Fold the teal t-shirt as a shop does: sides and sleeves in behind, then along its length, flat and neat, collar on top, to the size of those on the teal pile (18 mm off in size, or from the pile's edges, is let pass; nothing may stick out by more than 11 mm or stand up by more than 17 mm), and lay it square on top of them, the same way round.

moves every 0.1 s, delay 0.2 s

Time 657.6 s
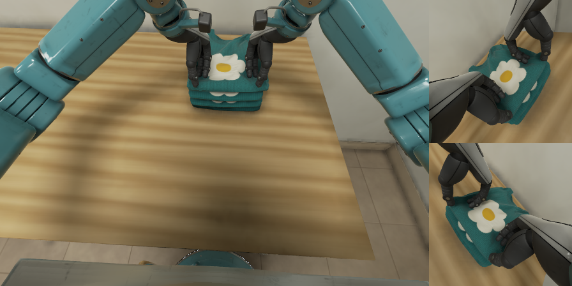C559 R524584346495597474475523594030t515525624i520570625m504569625e583564294 L490585346503597475465477409030t515476625i521431625m504431625e422561303

R500501497 L500501498
R500501497m501500500 L500501498
R501501496i500499500 L500501497
R501501496 L500501497
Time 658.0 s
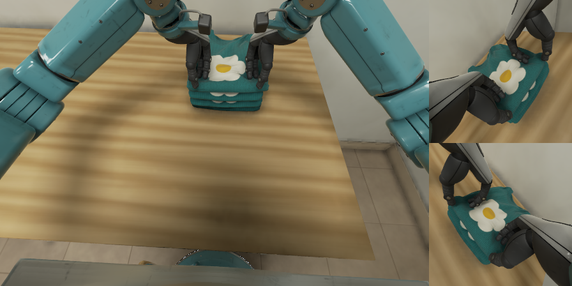C559 R524584345495597475476523594031t515525624i521570625m504571625e583565293 L490585345503597475465477409031t515476625i521430626m504430626e421562303

R500501496m500499500 L500501497
R500501496m500498501 L499501497m500501500
R500500496m499498501 L499501497
R501500496 L500501497i500501499
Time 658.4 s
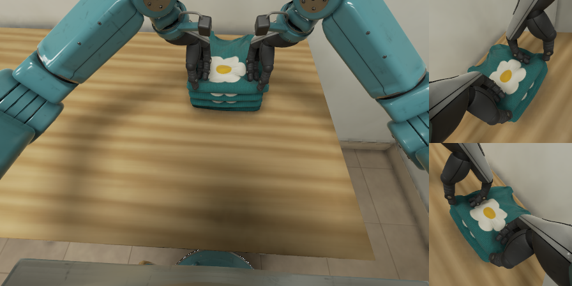C559 R524585343495597475475523594031t515525624i521569625m505571625e584565293 L490585344503597475465477409031t515476625i521430626m504429626e421562302

R501501496m499498500 L500501497m500501500
R500501497 L499501497
R500501497 L499502497m500501500
R500501496 L500501497m500502500
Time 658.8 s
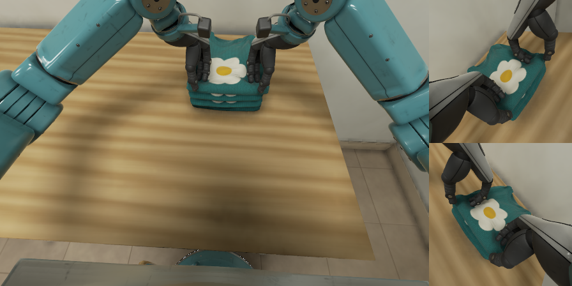C559 R525585342494597475475523594030t515525624i521569625m504570626e585566292 L489585343503597475465477409031t515476625i521431625m504430626e421562302

R501501496 L500501497
R501501496 L500501497
R501501496m501499499 L499501497
R500501496 L500501497i500500501
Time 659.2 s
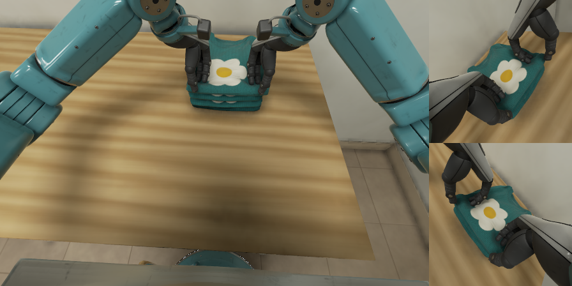C559 R525585340495597475475523594030t515525624i521569625m504569626e585566292 L489585342503597475465477409030t515476625i521431625m504431625e420563302

R500501496 L500501497
R500501497i500499501 L500501497
R500501498m500501500
Li500499500
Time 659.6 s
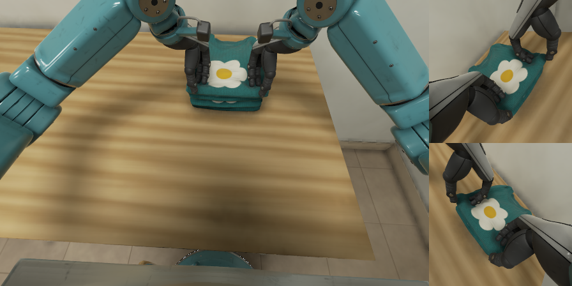C559 R525585339495597475476523594029t515525624i521569625m505568625e586567291 L489585341503597475465477409030t515476625i521431626m504431625e420563302

hold
Ri500499499
Rm499500501
hold
hold
Li500500499m500501499
Rm500501500
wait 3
Lm500500501
Li501500501
hold
hold
Rm501500501
hold
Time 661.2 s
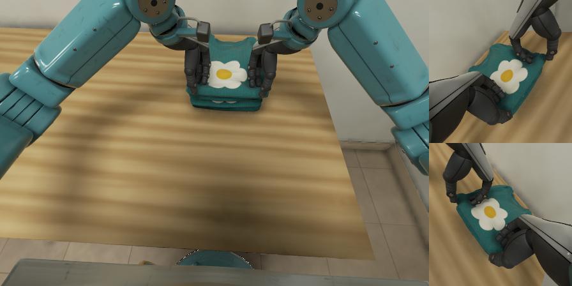C559 R525585338494597474476523594029t515525624i521569625m504569625e586567291 L489585341503597475465477409030t515476625i522431626m504431625e420563302

Li499500500
Ri499500499
Rm500501500
hold
Ri500501500
R500500500 Lm500499501
R500497500i501501501m499501500 L500497499
R500492500 L500493499m500499500
R500489500 L500490500
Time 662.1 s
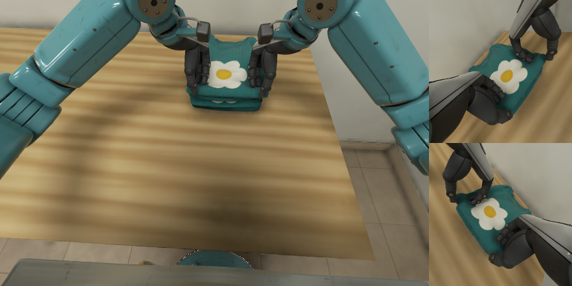C559 R525585338495597474476524594030t515525624i520569625m505569625e586567291 L489585341503597475465477409030t515476625i521431626m504431625e420563302

R500488500i500499500e502489504 L500488500
R500489501m500499500e504487504 L500488501m500501500
R500490503502500500500e505488503 L500490503502500500500
R501491507503500500500 L499492507503500500500
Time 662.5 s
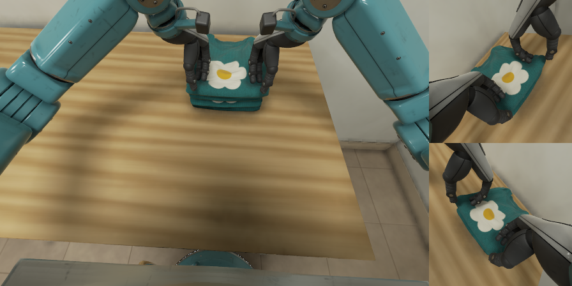C559 R525581338495596474475524594030t515525624i521570625m504570625e586564292 L489581341503597474465477409031t515476625i521431626m504430625e420561302

R501492511503500501500 L499492511503500500500
R501492517504500501500 L499492517504500499500
R502493522504499500500 L499492522504500499500
R502494526505499500500 L499493526504500499500
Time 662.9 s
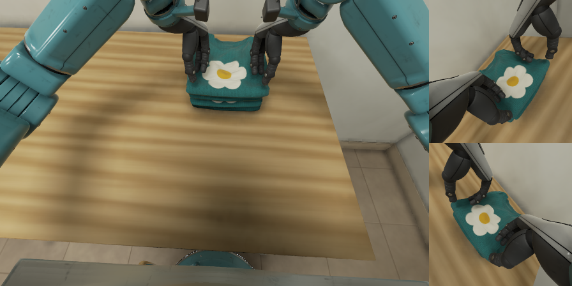C559 R525577341494597478475520595030t515525624i521569625m504569625e587560294 L489577343503597478465480408030t515476625i521431626m504431626e421559303

R502495529505500500500 L499494529505500499500
R503496529505500501500 L499496529505500500500
R502495528505500501500 L499496528505500500500
R502496526505500500500 L500496526505500499500
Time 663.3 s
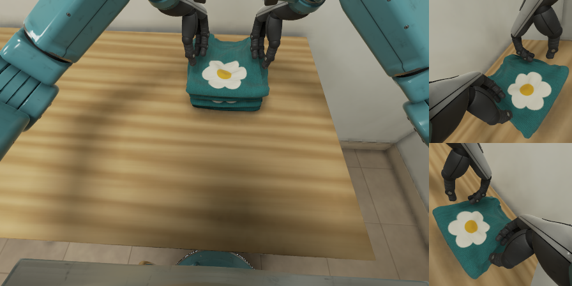C559 R526574352494598484475514596030t515525624i521569625m504569625e585557296 L489574354505599484465486407030t515476625i521431626m504431626e423556305

R501497525505500500500 L500497525504501499500
R501497524504499500500 L499497524504501499500
R501497524504499500500 L500497523504501499500
R501497523504499501500 L500497523504500499500
